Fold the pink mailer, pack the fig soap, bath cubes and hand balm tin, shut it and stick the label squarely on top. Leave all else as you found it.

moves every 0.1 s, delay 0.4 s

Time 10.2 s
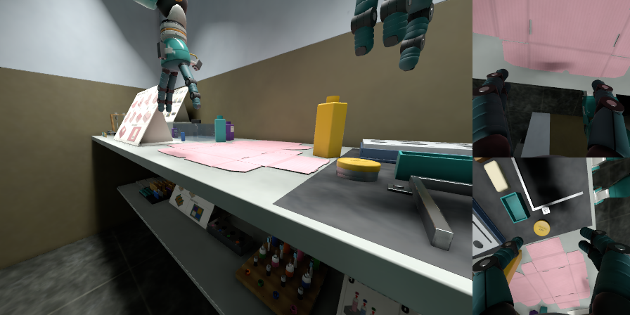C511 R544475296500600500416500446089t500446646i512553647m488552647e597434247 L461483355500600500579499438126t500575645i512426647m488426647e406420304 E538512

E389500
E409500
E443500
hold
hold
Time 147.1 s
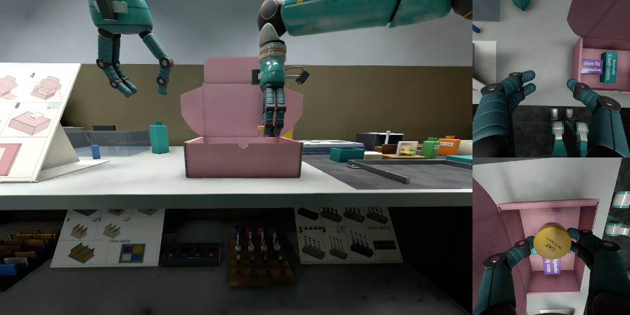C511 R520504345500600500500500400046t500468646i512532647m488532647e580455302 L453478332500591542600500500049t500534645i512467646m488467647e386443280 E500512

R500514499
R500509500
hold
R500500500
hold
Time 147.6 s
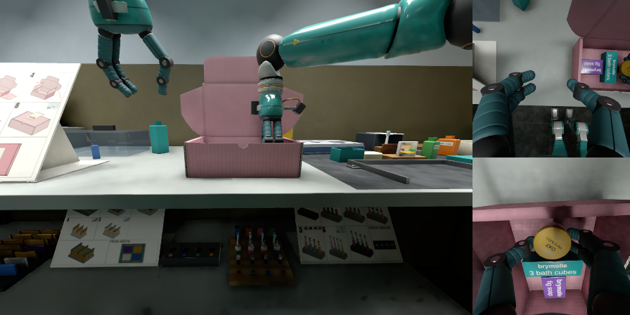C511 R520518345500600500500500400046t500468646i512532647m488532647e581461302 L453478332500591542600500500049t500534645i512467646m488467647e386443280 E500512

Rt500511497i500492498m500491498
Rt500504499i500497499m500497499
Rt500499500i500501500m500501500
Rt500498500i500502500m500502500
Rt500497500i500503500m500503500
Rt500496500i500504500m500504500
Rt500492500i500507500m500506500
Rt500494500i500505500
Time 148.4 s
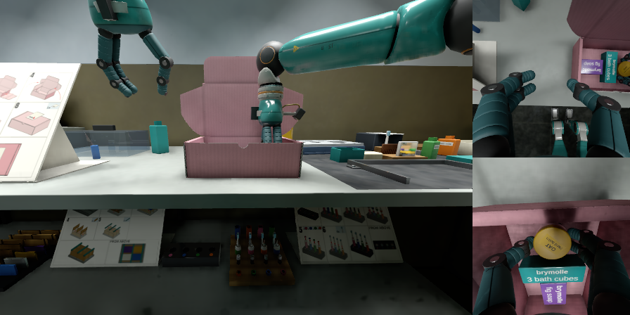C511 R520519345500600500500500400051t500466646i512534647m488534647e581462302 L453478332500591542600500500049t500534645i512467646m488467647e386443280 E500512

hold
hold
R500497500 L500499503t500496500i500504500m500504500
R500481500 L500493518500502499500t500490500i500510500m500505500
R500463500 L499488533501505499500t500495500i500505500m500505500
R500448498 L499490535503515497500t500495500i500505500m500505500
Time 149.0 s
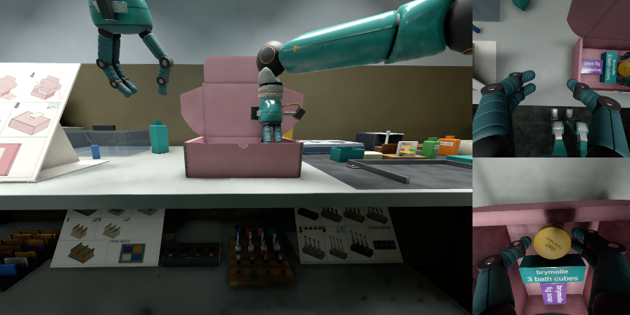C511 R520519345500600500500500400064t500459646i512540647m488540647e581462302 L453478332500591542600500500049t500534645i512467646m488467647e386443280 E500512

R501443495500499500500t500504500i500496500m500496500 L498495529505526495500t500497500i500503500m500505500
R507452493502490498500t500512500i500488500m500488500 L496498523507530494500t500498500i500501500m500501500
R514466492504480495500t500512500i500488500m500488500 L497500518507531494500t500494499i500505499m500504499
R519479496506474494500t500512500i500488500m500488500 L498502515506531494500t500498500i500501500m500502500
R521485499507471493500t500503499i500498499m500497499 L498503515506531494500t500494498i500505499m500506499
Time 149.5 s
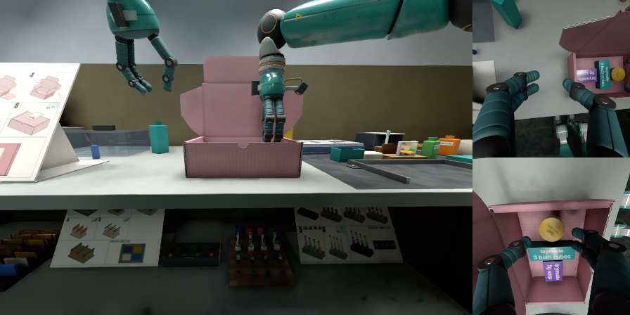C511 R520499344500600500501500400063t500459646i512539647m488540647e580452301 L453474346514589544597496478034t500526645i512475646m488474647e386446281 E500512

R522488500507470493500t500507499i500494499m500494499 L498503515507531494500t500502501i500499501m500501501
R522487500506470493500t500502500i500499500m500498500e520492489 L498503515507531494500
R523488500506470493500t500506499i500495499m500495499e522491487 L499503515506531495500m500498500e509512514
R523488501507470493500t500501500i500498500m500498500 L499503515506532495500m500499500
R523487501507470493500t500503500i500497500m500497500 L500501515506531494500
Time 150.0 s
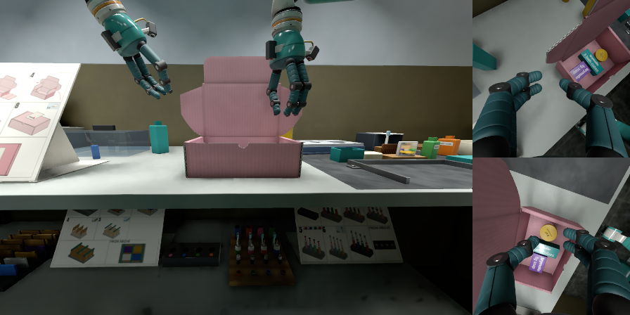C511 R530486343507599514547509412036t500473645i512527646m488526646e588445297 L453474355548580536568492427025t500521644i512479646m488479646e382454278 E500512

R522488500506470493500t500499501i500500501m500500501 L500503515505529495500
R521489502506470494500t500503500i500498500m500498500 L500502513505524496500
R520490503507470495500t500498500i500501500m500501500 L500501509504518497500
R518490504507469496500 L500500505503510498500
R515491505506469497500i500501500m500501500
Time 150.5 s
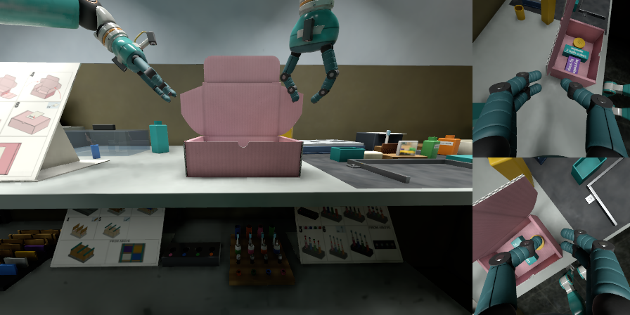C511 R542479343508595530588508453028t500477645i512523646m488522646e601442290 L453475362570571509517496402030t500524646i512477647m488477647e393459289 E500512

R512493507505469498500
R510494509505469499500
R509495511505469500500
R507496512504468500500e509505492
R504497513503468501500e504504497
